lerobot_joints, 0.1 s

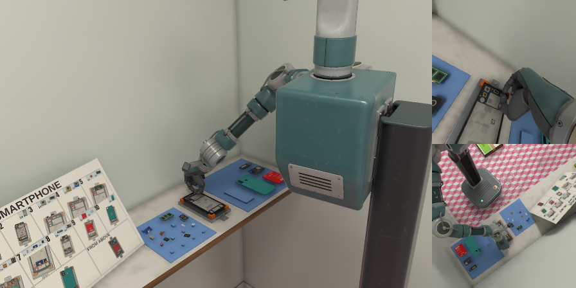R joints 76 41 -121 81 32 -41 98, 610 -238 877, 0 0 -100, 97 -25 0, 0, tips 17 36 107, 19 54 108, 6 44 64, -10 42 57, -22 42 52. Torso joints 859. Base. Camera -190 711 1630, 54 -74 -41, -82 -57 -5
{"j1.pos": 76.4, "j2.pos": 41.1, "j3.pos": -121.4, "j4.pos": 80.6, "j5.pos": 32.1, "j6.pos": -40.9, "j7.pos": 97.8, "grip.pos": 0, "thumb_x.pos": 17.2, "thumb_y.pos": 35.8, "thumb_z.pos": 106.5, "index_x.pos": 18.7, "index_y.pos": 54.5, "index_z.pos": 108.2, "middle_x.pos": 6.4, "middle_y.pos": 44.5, "middle_z.pos": 64.3, "ring_x.pos": -10.4, "ring_y.pos": 41.9, "ring_z.pos": 57.4, "little_x.pos": -21.8, "little_y.pos": 41.6, "little_z.pos": 51.9, "t1.pos": 858.6, "forward.pos": 0.0, "left.pos": 0.0, "turn_left.pos": 0.0}

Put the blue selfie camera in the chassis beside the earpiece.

{"j1.pos": 75.5, "j2.pos": 40.2, "j3.pos": -120.3, "j4.pos": 80.0, "j5.pos": 32.8, "j6.pos": -44.3, "j7.pos": 100.5, "grip.pos": 0, "thumb_x.pos": 17.6, "thumb_y.pos": 39.8, "thumb_z.pos": 104.7, "index_x.pos": 19.8, "index_y.pos": 51.1, "index_z.pos": 106.3, "middle_x.pos": 6.4, "middle_y.pos": 44.6, "middle_z.pos": 64.3, "ring_x.pos": -10.6, "ring_y.pos": 42.0, "ring_z.pos": 57.3, "little_x.pos": -21.4, "little_y.pos": 41.6, "little_z.pos": 51.8, "t1.pos": 860.0, "forward.pos": 0.0, "left.pos": 0.0, "turn_left.pos": 0.0}
